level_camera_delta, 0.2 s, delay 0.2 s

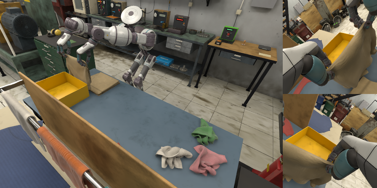R -602 526 1180, -1 100 -3, -56 -3 -83, 1, tips 23 51 151, 29 72 154, 6 71 154. L -412 535 1061, -2 100 -1, 84 2 55, 3, tips 24 -49 151, 29 -73 155, 6 -71 153. Base. Camera 825, 3 61 79, 100 -5 0

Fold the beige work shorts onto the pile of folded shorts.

R499528501500500500499t501520492i500482493m500493497 L499523499500500500497t500477491i500520492m500506497
